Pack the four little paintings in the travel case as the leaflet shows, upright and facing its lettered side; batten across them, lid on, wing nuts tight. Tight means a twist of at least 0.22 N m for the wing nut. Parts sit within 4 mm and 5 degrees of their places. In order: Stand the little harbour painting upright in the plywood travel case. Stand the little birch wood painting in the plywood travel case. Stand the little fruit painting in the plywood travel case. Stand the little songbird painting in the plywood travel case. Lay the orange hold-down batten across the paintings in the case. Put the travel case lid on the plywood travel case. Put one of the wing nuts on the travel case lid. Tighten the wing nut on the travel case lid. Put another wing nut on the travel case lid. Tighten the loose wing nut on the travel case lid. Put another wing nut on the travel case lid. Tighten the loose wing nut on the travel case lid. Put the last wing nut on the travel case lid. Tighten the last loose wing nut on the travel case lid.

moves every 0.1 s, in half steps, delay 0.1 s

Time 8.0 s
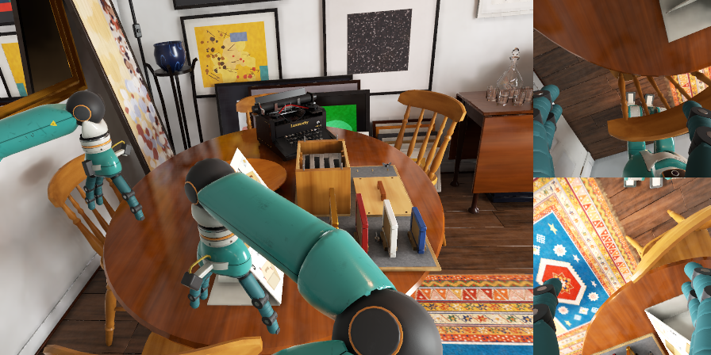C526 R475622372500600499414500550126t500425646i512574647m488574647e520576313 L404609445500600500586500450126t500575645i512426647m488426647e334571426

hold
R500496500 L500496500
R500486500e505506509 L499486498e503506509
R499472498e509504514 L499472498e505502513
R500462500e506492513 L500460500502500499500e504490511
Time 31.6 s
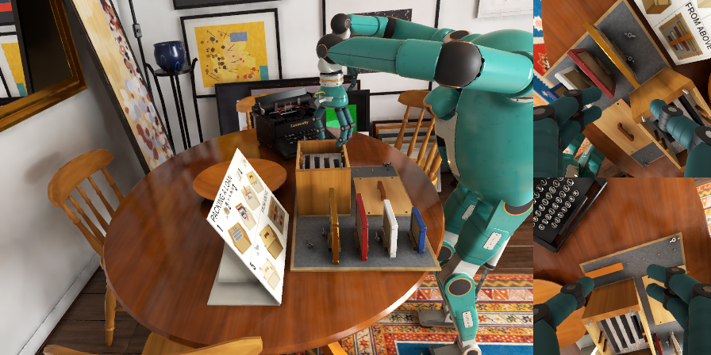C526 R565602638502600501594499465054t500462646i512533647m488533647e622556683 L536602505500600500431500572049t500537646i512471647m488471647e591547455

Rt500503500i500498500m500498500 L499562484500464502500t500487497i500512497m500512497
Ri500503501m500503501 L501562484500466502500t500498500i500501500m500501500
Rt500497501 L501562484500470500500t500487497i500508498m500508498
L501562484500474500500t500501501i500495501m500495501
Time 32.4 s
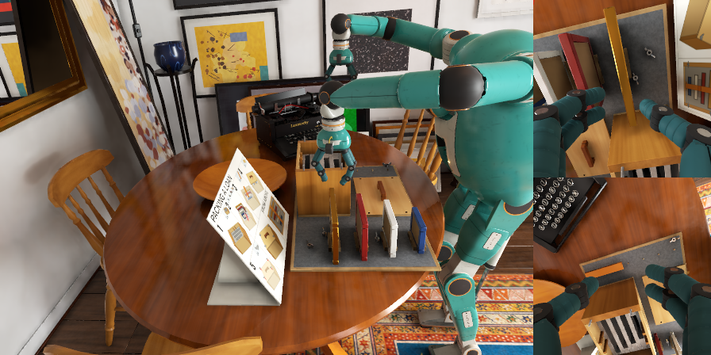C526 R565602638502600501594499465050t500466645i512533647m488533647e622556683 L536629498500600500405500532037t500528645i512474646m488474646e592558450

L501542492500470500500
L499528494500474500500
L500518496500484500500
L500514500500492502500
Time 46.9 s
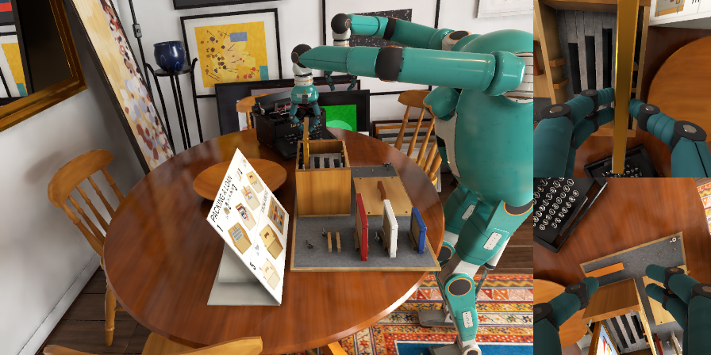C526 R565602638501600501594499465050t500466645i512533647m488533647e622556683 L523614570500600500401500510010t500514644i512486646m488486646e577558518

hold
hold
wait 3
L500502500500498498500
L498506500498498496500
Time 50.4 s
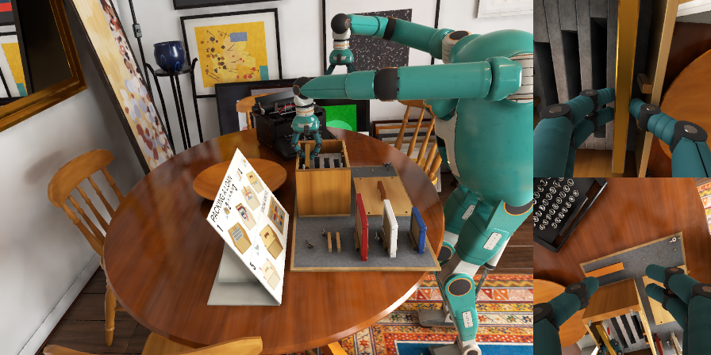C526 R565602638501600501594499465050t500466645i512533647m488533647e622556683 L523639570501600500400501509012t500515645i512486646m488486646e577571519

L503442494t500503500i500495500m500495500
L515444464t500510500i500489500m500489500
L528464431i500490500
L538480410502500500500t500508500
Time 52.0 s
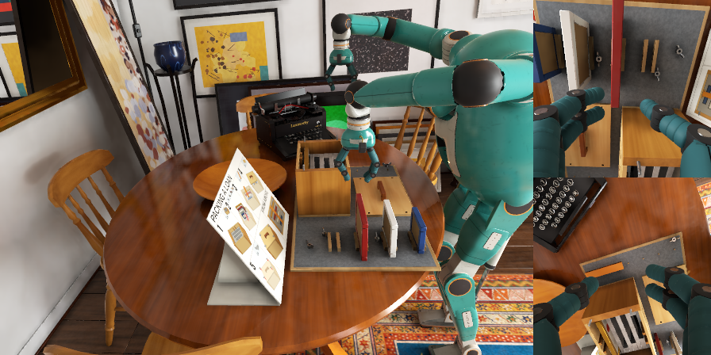C526 R565602638501600501594499465050t500466645i512533647m488533647e622556683 L554631501499600501401499510038t500528645i512473647m488474646e598556443

L508556479e503514494
L501536494
L502516500
hold
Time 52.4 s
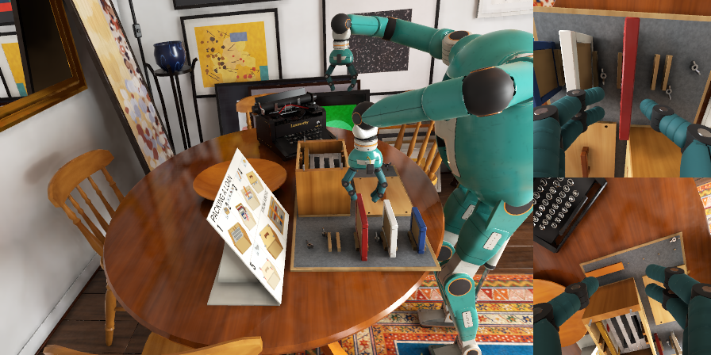C526 R565602638501600501594499465050t500466645i512533647m488533647e622556684 L556642495500600500401500510038t500528645i512473647m488474646e601559440

L500500500
hold
hold
L492518497t500496500i500505500m500504500
L486536495t500489500i500512500m500511500
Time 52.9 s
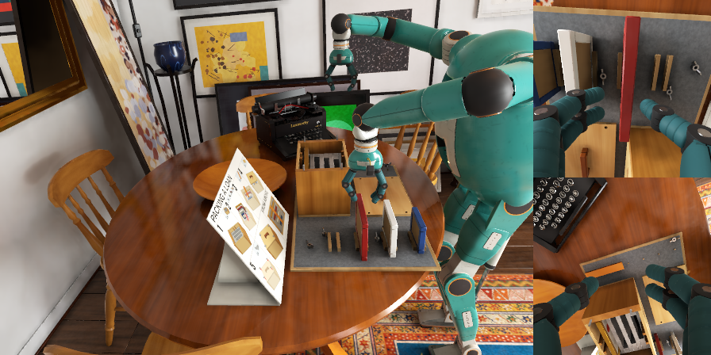C526 R565602638501600501594499465050t500466645i512533647m488533647e622556683 L556643495500600500401500510038t500528645i512473647m488474646e601559440

L489542495t500489500i500512500
L496536498t500489500i500512500m500511500
L500522500t500498499i500502499m500502499
Lt500491497i500507497m500507498
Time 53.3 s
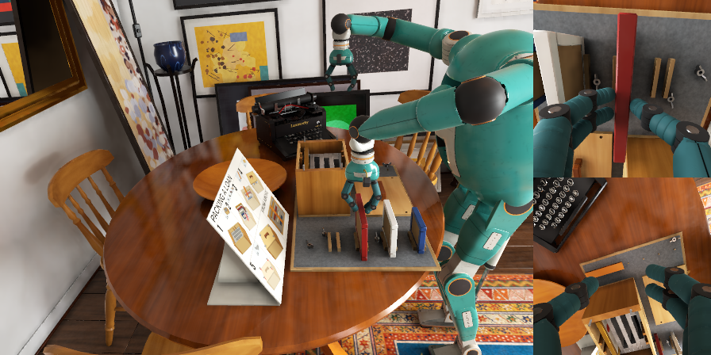C526 R565602638501600501594499465050t500466645i512533647m488533647e622556683 L554651494500600500401500510014t500516645i512486647m488485646e599563441

Lt500483492i500513494m500512495
Lt500479490i500517493m500516494
hold
Li500517493m500516494
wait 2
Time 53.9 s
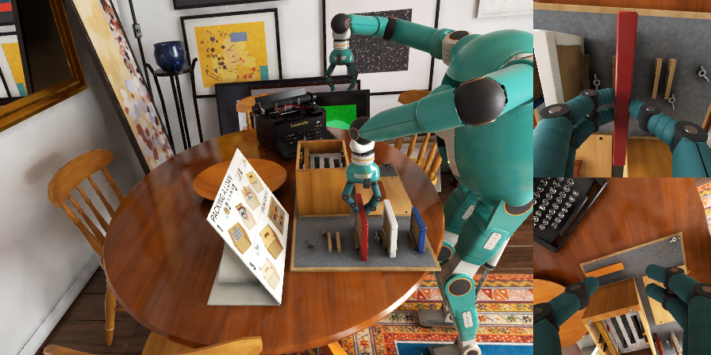C526 R565602638501600501594499465050t500466645i512533647m488533647e622556683 L554651494500600500401500510010t500514644i512487646m488487646e598564441

hold
hold
L500498500
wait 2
L500468500
L498434500
L498404500
L500390500
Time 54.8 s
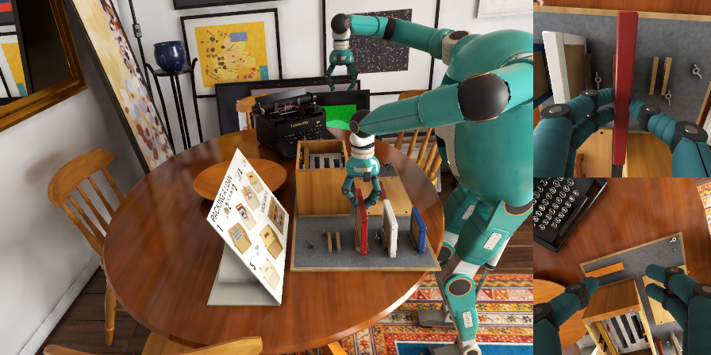C526 R565602638501600501594499465050t500466645i512533647m488533647e622556683 L554644494500600500401499510010t500514644i512487646m488487646e600560440

L500380500e520450494
L498380504e514452501
L494384519e501456514
L487390535e486460527
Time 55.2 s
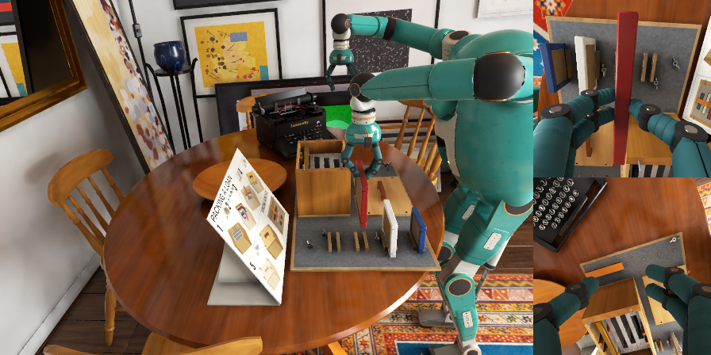C526 R565602638501600501594499465050t500466645i512533647m488533647e622556683 L554620494499600500401499510010t500514644i512487646m488487646e604550439

L478412564
L470438589
L466464606
L464484614
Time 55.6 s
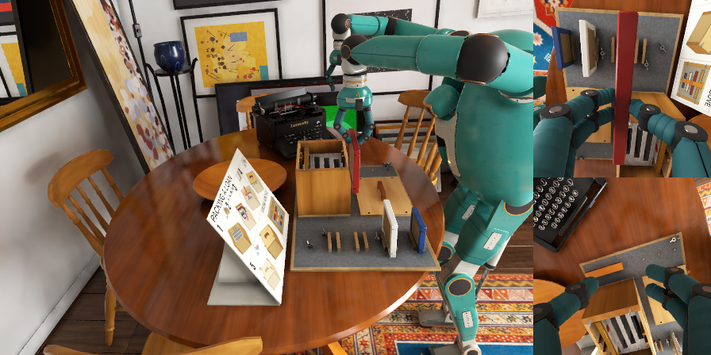C526 R565602638501600501594499465050t500466645i512533647m488533647e622556683 L550600507500600500401500510010t500514644i512487646m488487646e597544449

L464496614i500516494m500516493
L462498614e451496603
L462500614
L464500614
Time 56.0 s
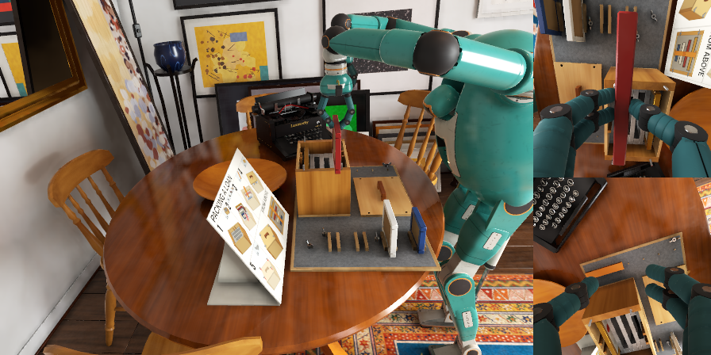C526 R565602638501600501594499465050t500466645i512533647m488533647e622556683 L542598531501600500401501510010t500514644i512487646m488487646e584543470

L464506614
L464514610
L470528591
L476538570
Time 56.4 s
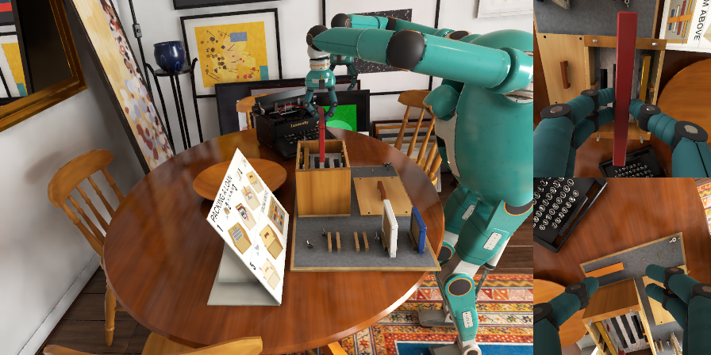C526 R565602638501600501594499465050t500466645i512533647m488533647e622556683 L534600556501600500401501510010t500514644i512487646m488487646e578546495

L484548546
L489552529
L493550515
L499546506
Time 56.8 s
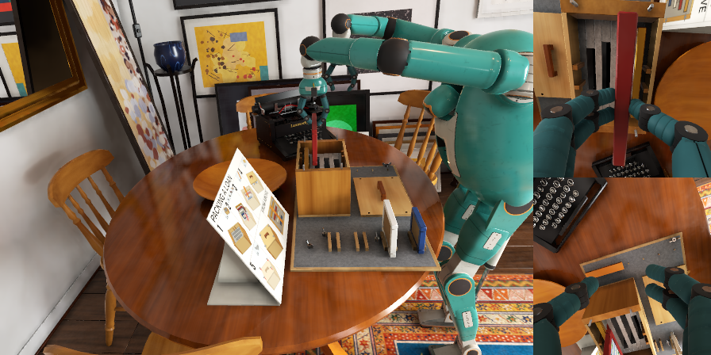C526 R565602638501600501594499465050t500466645i512533647m488533647e622556683 L530610567501600500401501510010t500514644i512487646m488487646e576552509

L500528500
L500510500
hold
hold
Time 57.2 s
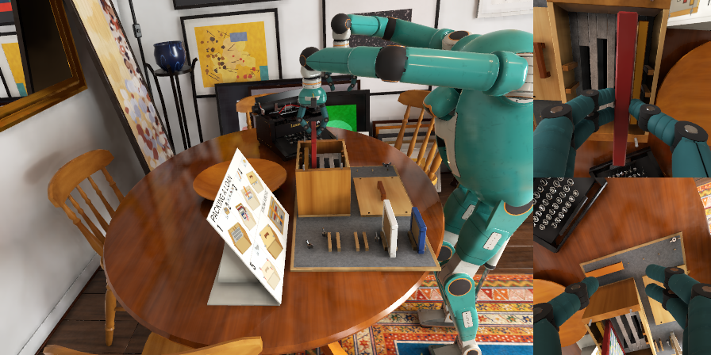C526 R565602638501600501594499465050t500466645i512533647m488533647e622556683 L530616568500600500401500510010t500514644i512487646m488487646e576556509

Lt500481491i500516493m500517492
hold
hold
L502500500
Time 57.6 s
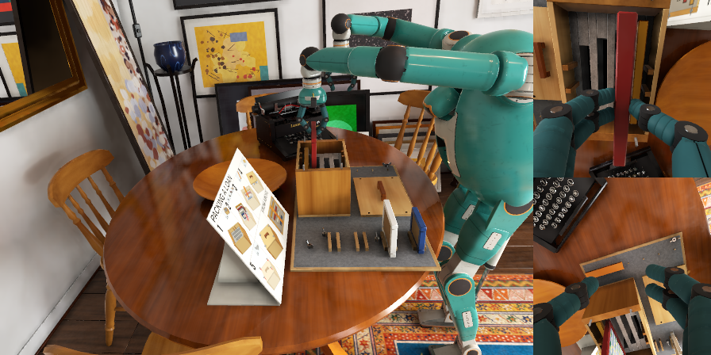C526 R565602638501600501594499465050t500466645i512533647m488533647e622556683 L530616568500600500401500510010t500514644i512487646m488487646e576556509

L504502502500500498500
L504506502
L504508502500500496500
L506506501
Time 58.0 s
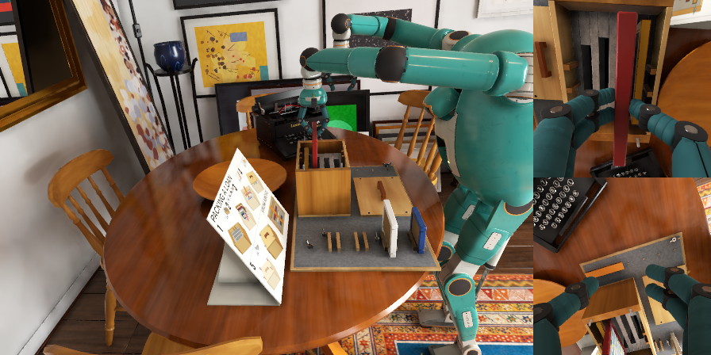C526 R565602638501600501594499465050t500466645i512533647m488533647e622556683 L530617568501600500401501510010t500514644i512487646m488487646e576556509

L506506501500500496500
L504506500
L502508500
L500510500
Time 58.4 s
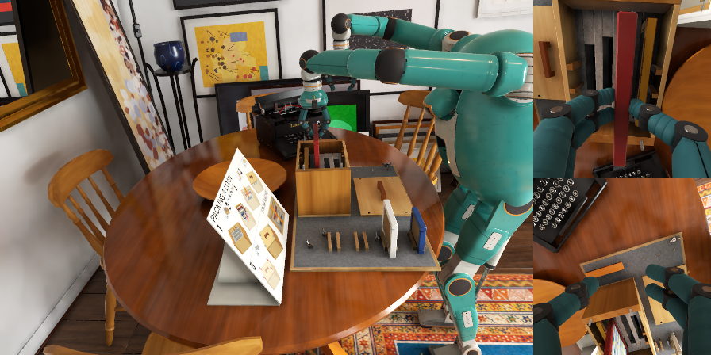C526 R565602638501600501594499465050t500466645i512533647m488533647e622556683 L532619569504600500401504510010t500514644i512487646m488487646e576557510

L500510500
L500510500
L500508500
L500506500
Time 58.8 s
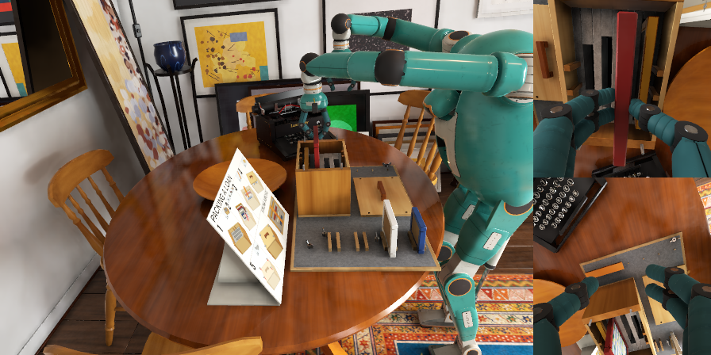C526 R565602638501600501594499465050t500466645i512533647m488533647e622556683 L532621569504600500401504510010t500514644i512487646m488487646e576558510

hold
hold
hold
L500520500
L500544500
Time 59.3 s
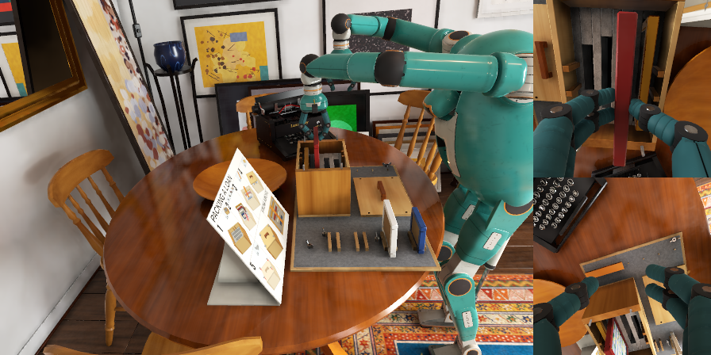C526 R565602638501600501594499465050t500466645i512533647m488533647e622556683 L532622569504600500401504510010t500514644i512487646m488487646e576559510

L500556500
L500554500498500500500
L500554500
L500552500
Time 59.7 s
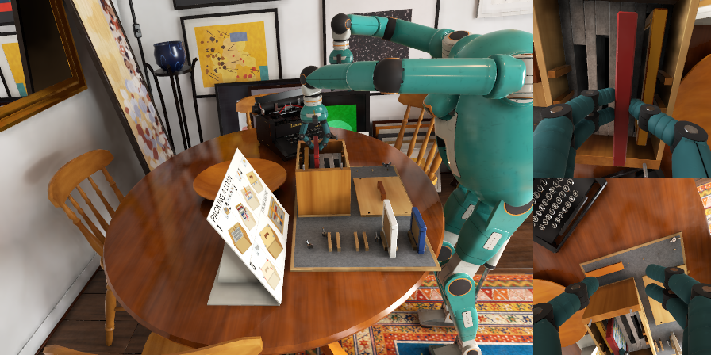C526 R565602638501600501594499465050t500466645i512533647m488533647e622556683 L531632569504600499401504510010t500514644i512487646m488487646e575564511

L500542500
L500532500
L500516500
L500506500
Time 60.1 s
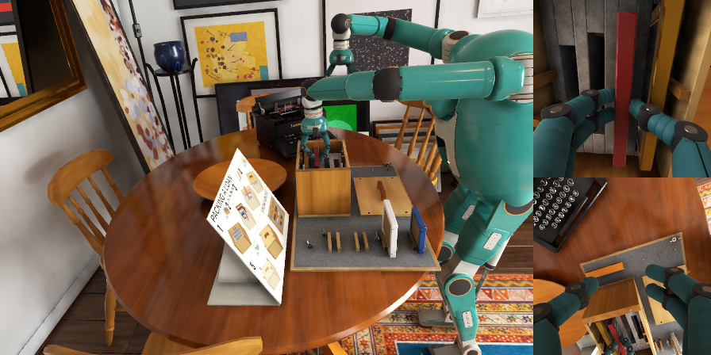C526 R565602638501600501594499465050t500466645i512533647m488533647e622556683 L531642569504600499401504510010t500514644i512487646m488487646e575570512

hold
hold
Lt500486494i500512495m500513494
L500496500t500495498i500504498m500505498
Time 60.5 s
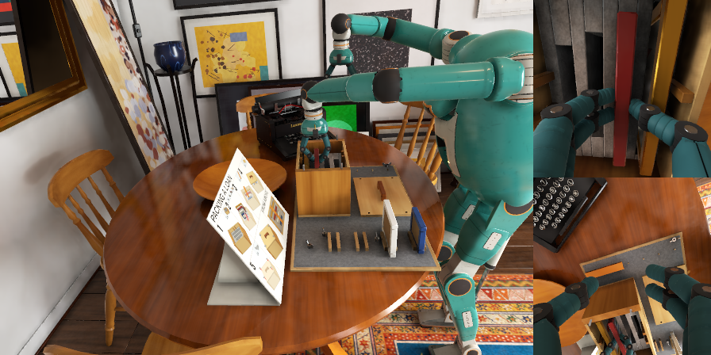C526 R565602638501600501594499465050t500466645i512533647m488533647e622556683 L531643569504600499401504510010t500514644i512487646m488487646e575570512

Lt500501500i500499500m500499500
L500490500t500502500i500498500m500498500
L500462500t500503500i500497500m500497500
L502428496t500504500i500496500m500496500
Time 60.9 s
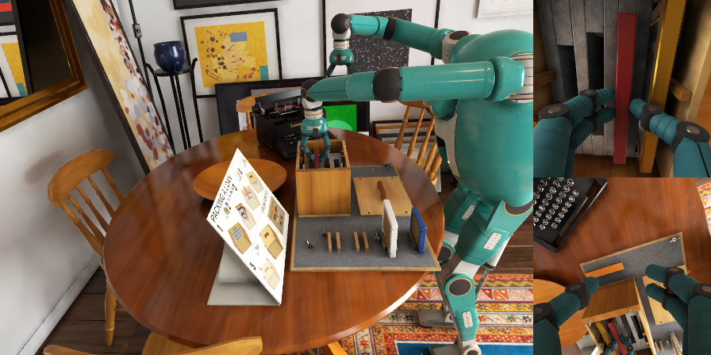C526 R565602638501600501594499465050t500466645i512533647m488533647e622556683 L531641569504600499401504510015t500517645i512485647m488485646e575570512

L512408481t500510500i500489500m500489500
L524412458t500509501
L541444426500498500500t500507501i500492500m500492501
L557488402
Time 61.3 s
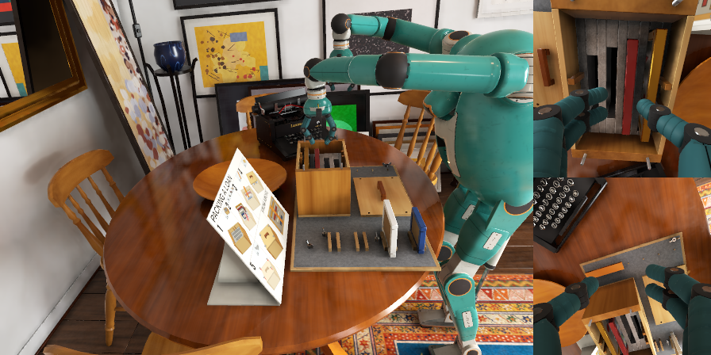C526 R565602638501600501594499465050t500466645i512533647m488533647e622556683 L535623562503600499401503510033t500526645i512476647m488476646e575559504

L564514390502500500500e518480366
L564524390t500501500m500499500
L566528389500500500500
L566528389
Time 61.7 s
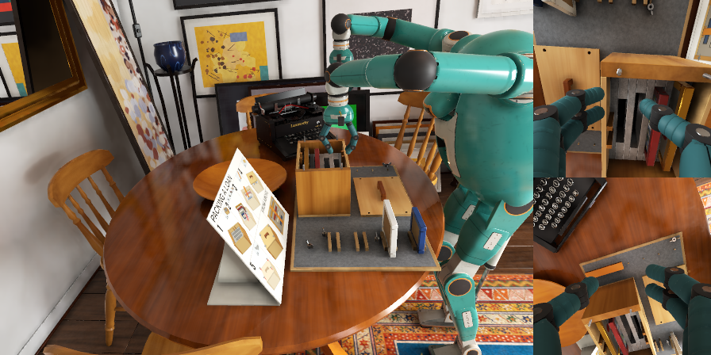C526 R565602638501600501594499465050t500466645i512533647m488533647e622556684 L549625539501600500400501510037t500528646i512473647m488473647e579554476

L564526392
L564526392
L564528392500500500500
L562532392
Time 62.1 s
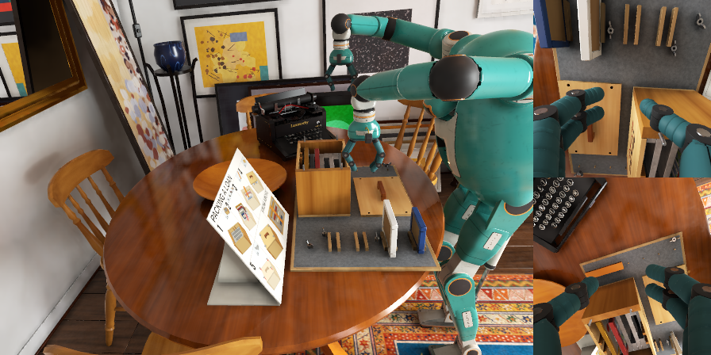C526 R565602638501600501594499465050t500466645i512533647m488533647e622556684 L563631516501600500400501510038t500528646i512473647m488473647e590554453

L559540398e577500423
L554548411500500500500e571502439
L537552440
L519548468
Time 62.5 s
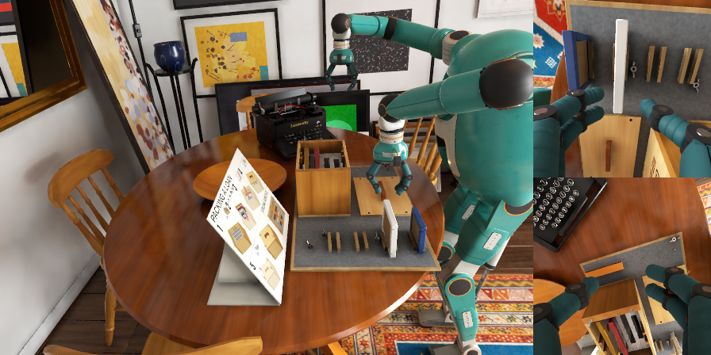C526 R565602638501600501594499465050t500466645i512533647m488533647e622556683 L575640495500600500400500509038t500528646i512473647m488473647e607554435

L507530487
hold
hold
hold
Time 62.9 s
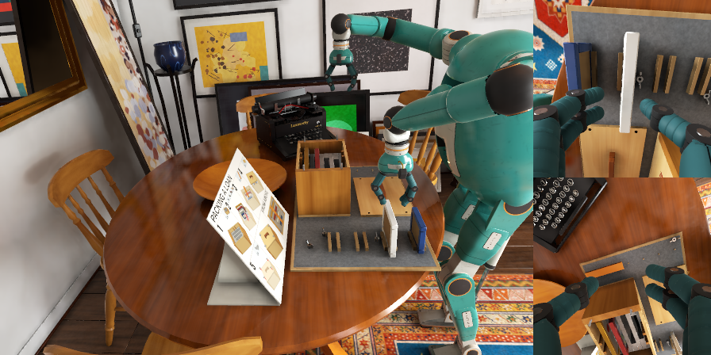C526 R565602638501600501594499465050t500466645i512533647m488533647e622556683 L576646493500600500400500510038t500528646i512473647m488473647e609557433

hold
hold
L492520497t500491500i500508500m500508500
L485540493500502500500t500488500i500512500m500512500
L487544495t500488500i500512500m500512500
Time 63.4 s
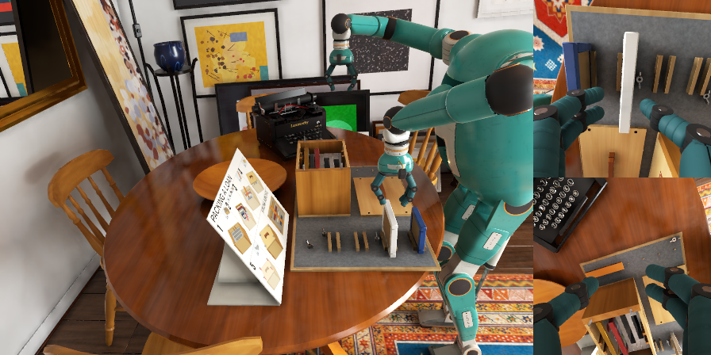C526 R565602638501600501594499465050t500466645i512533647m488533647e622556683 L576647493500600500400500510035t500526646i512474647m488474647e609557433

L496536498t500497500i500502500m500502500
L500522500t500493497i500505498m500505498
Lt500485494i500512496m500512496
Lt500477489i500518493m500518493
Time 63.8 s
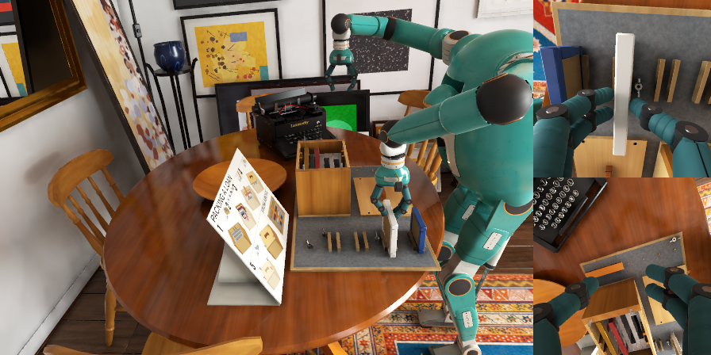C526 R565602638501600501594499465050t500466645i512533647m488533647e622556683 L574655492501600500401501510016t500516645i512483646m488483646e607561434

Li500517493m500517493
Li500517493
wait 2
L498468500
L498434500
